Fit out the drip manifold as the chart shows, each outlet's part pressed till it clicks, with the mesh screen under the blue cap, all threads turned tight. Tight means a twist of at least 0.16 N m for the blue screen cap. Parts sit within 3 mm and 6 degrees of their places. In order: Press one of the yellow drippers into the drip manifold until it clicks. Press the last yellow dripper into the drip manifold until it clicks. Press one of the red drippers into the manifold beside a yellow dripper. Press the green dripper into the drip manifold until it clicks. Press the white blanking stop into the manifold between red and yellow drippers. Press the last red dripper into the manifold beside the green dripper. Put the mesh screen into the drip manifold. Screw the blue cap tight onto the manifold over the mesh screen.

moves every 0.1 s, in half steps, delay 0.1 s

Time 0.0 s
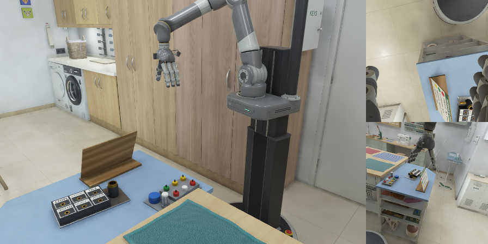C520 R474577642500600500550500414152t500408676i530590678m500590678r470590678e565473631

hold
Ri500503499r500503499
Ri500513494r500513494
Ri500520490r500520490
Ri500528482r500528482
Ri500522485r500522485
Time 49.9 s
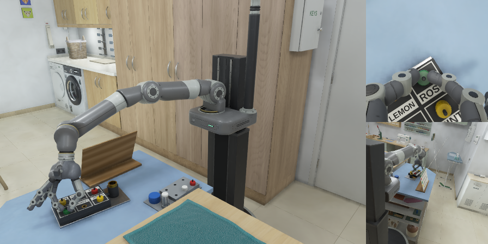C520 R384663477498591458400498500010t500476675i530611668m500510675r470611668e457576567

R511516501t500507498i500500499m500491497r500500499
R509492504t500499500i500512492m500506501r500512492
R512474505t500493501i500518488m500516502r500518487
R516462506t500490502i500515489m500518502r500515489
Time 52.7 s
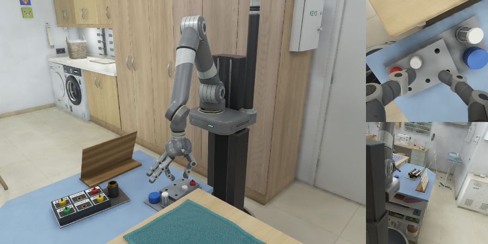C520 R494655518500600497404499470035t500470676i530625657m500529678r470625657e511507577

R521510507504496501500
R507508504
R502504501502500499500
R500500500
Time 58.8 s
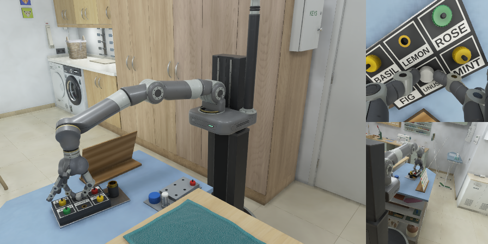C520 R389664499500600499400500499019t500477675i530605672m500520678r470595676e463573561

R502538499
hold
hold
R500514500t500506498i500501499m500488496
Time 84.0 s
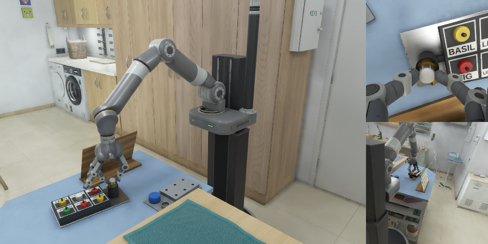C520 R421657516500600500405500469022t500476675i530608670m500522678r470595676e476530574

hold
hold
Rt500506499m500490497
Rt500502500m500496499
Rt500499500m500501500
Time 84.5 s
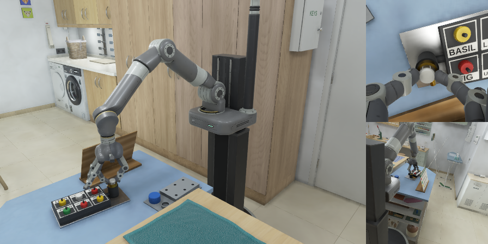C520 R421657516500600500405500469022t500476675i530608670m500522678r470595676e476530574

Rt500498500m500502500
Rt500497500m500503500
Rt500496500m500504500
Ri500501499r500502499
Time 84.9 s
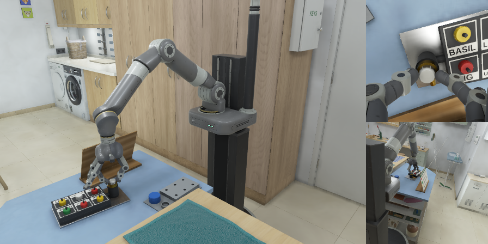C520 R421657516500600500405500469027t500474676i530608670m500524678r470595676e476530574

Ri500508494r500514492
Ri500507495r500519489
Rt500499500i500515489m500501500r500522486
Rt500496500m500504500r500517488
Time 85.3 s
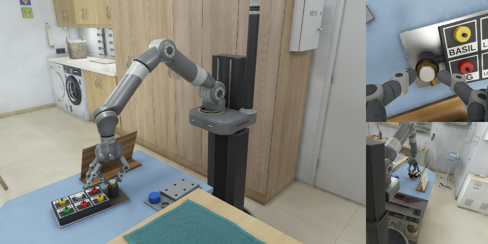C520 R421657516500600500405500469033t500471676i530610669m500527678r470606671e476530574

R500498500t500494500i500507494m500506500r500511491
R500494500t500496500i500505496m500503500r500506495
R502480499t500490500i500505496m500510500
R510468497t500489500i500508493m500510500r500502498
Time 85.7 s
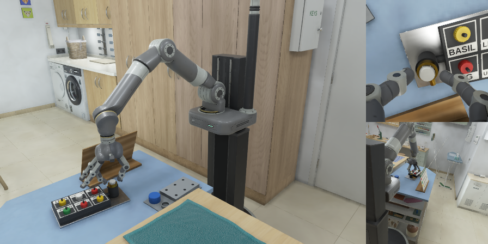C520 R421657516500600500405500469041t500467676i530618663m500531678r470622659e476530574

R541468491499504498500i500505495
R574474483501508498500
R592484478502512499500
R597492477500518500500
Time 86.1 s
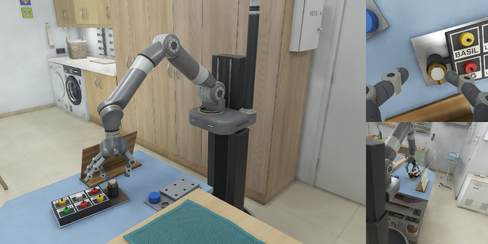C520 R429650514500600500404500472061t500457676i530624657m500541678r470624657e482524575

R598500479500522500500
R596504479500524500500
R592510478500526500500
R584516480501526498500
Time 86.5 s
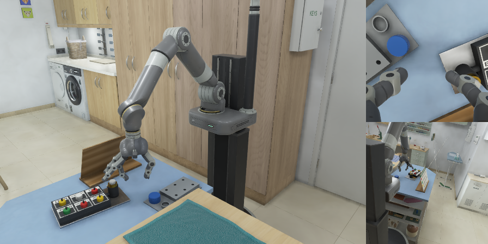C520 R451650509500600500401499487062t500456676i530625657m500541678r470624657e494517572

R566524483501522498500
R545530489500518500500
R524528495500514500500
R508522498500510500500
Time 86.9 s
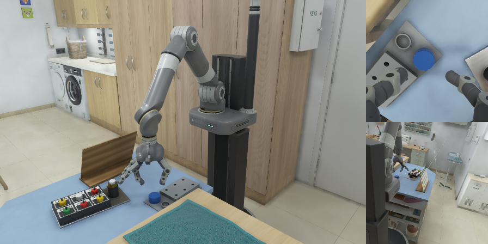C520 R465655506500600500400500505062t500456676i530625657m500541678r470624657e501517567

R500512500
hold
hold
hold
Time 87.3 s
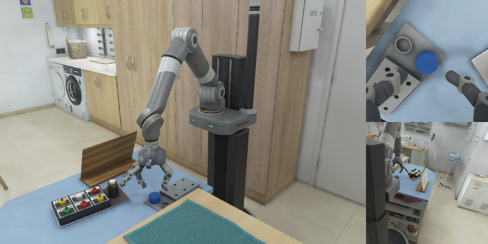C520 R466658506500600501400500510062t500456676i530625657m500541678r470624657e501518566

hold
R500516500
R500534500
R500546500
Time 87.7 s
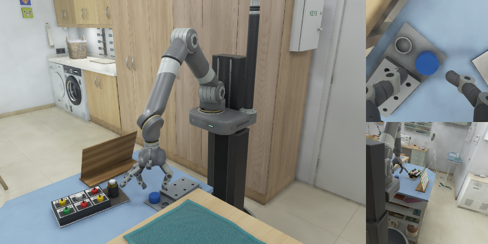C520 R467660506500600501400500509062t500456676i530625657m500541678r470624657e500519565

R500550500t500504500m500495500
R500542500t500505500
R498532501t500505500m500495500
R498518501t500505500m500494500
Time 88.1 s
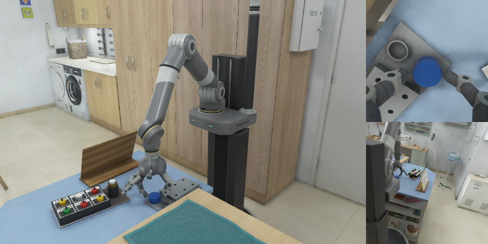C520 R466670506500600501400500509055t500459676i530625657m500538678r470624657e498524561

Rt500505500m500494500
Rt500505500m500494500
Rt500505500m500494500
R500500500t500502499m500496499
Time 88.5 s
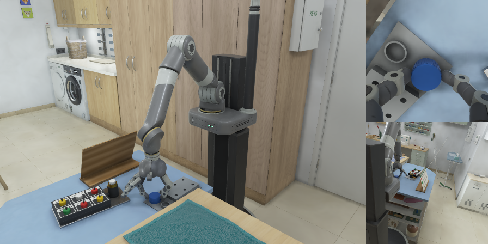C520 R466672506500600501400500509046t500463676i530625657m500533679r470624657e497526560

Rt500506498i500496503m500489497r500497503
Rt500511497i500493506m500482494r500494505
Rt500513497i500492506m500480494r500493506
Rt500513497i500492506m500480494r500492506
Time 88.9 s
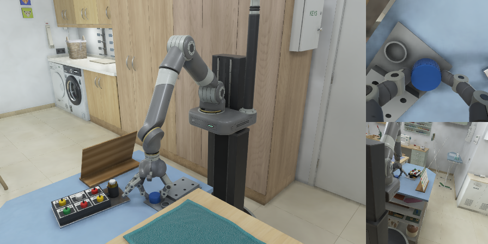C520 R466672506500600501400500509043t500464676i530620660m500531678r470621660e497526560

R500496500t500513497i500492506r500492506
R500494500i500492505r500492506
R500490500i500492505r500492505
R500488500i500492505r500492505
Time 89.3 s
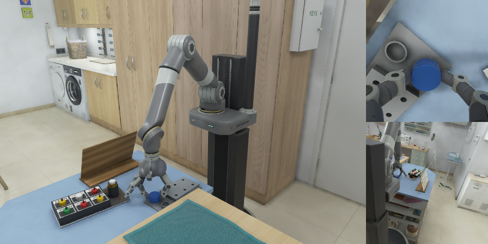C520 R466671506500600500400500509042t500465676i530611667m500530678r470612667e497525560

R500486500500492500500i500493504r500492505
R500484500500480500500i500493504r500492505
R500480500500470500500i500493504r500492504
R500476500500464500500r500492504
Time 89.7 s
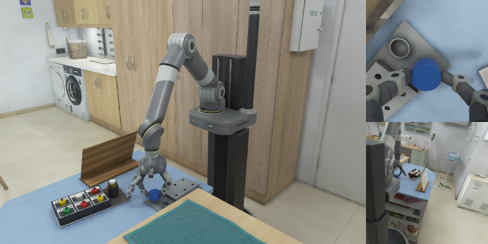C520 R466668506500600500400500499042t500465676i530602672m500530678r470602673e497523562

R500474500500462500500i500495503r500494503
R500472500499462498500i500495503r500496502
R498472501499464498500
R500470500500464500500
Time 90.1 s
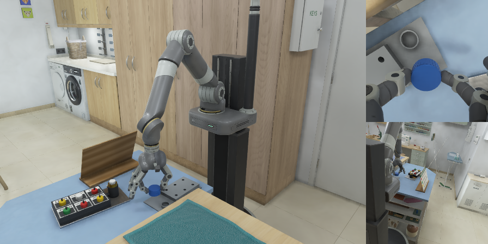C520 R466662506500600500404500470042t500465676i530596676m500530678r470595676e496520566

R501468502502462499500
R501468502502462499500e492488523
R498470501500462500500
R498470501500462500500
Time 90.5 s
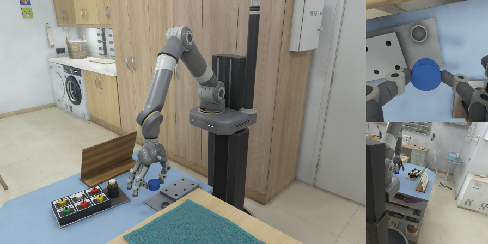C520 R466655506500600500417500444042t500465676i530595677m500530678r470595676e495517571

R496470499500462500500
R488472501500464500500
R483476505500464500500
R479480506502462499500
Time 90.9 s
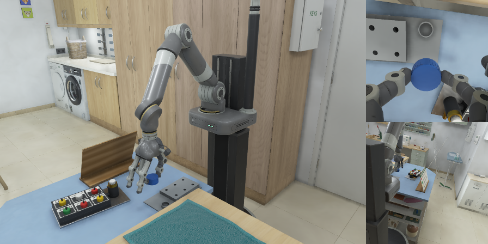C520 R464648506500600500437500423042t500465676i530594677m500530678r470595676e494515575

R474484505502462499500
R473488506499462498500
R471490508500462500500
R471490508500464500500
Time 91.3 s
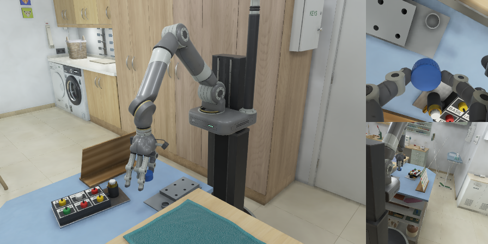C520 R459645507500600500462500407042t500465676i530594677m500530678r470595676e491515578

R471494506500464500500
R469496507500462500500
R471496506500462500500
R471496508500462500500
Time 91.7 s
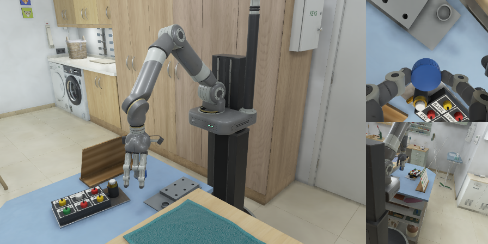C520 R452644509500600500490500400042t500465676i530594677m500530678r470595676e487516581

R471496508500462500500
R469498507500464500500
R469500507500464500500
R471500506500462500500
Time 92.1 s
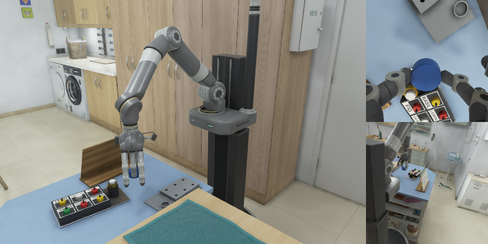C520 R446643510500600500519500402042t500465676i530594677m500530678r470595676e482518583

R469500509501462502500
R471500506500462500500
R469498507500462500500
R471500508500462500500
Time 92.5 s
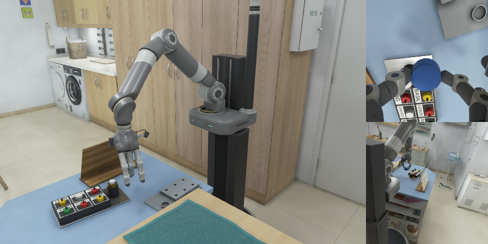C520 R439643512500600500547500412042t500465676i530594677m500530678r470595676e478521585

R471500506500462500500
R473500506500464500500
R473500508500464500500
R474500505501462502500
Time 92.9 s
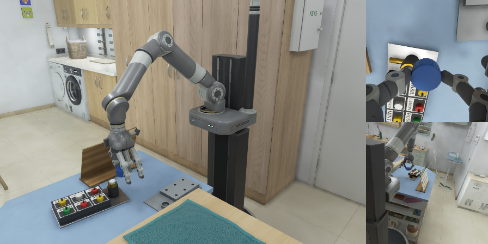C520 R433643513500600500571500429042t500465676i530594677m500530678r470595676e474523587

R476500505501462502500
R478500504500462500500e479514514
R481500505500462500500
R479500508500462500500
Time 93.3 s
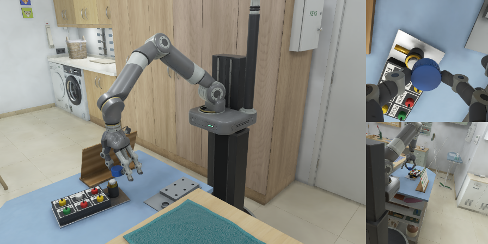C520 R427643514500600501588500453042t500465676i530594677m500530678r470595676e470526590

R482500503500464500500
R484502502500464500500
R487500504500462500500
R488498503500462500500
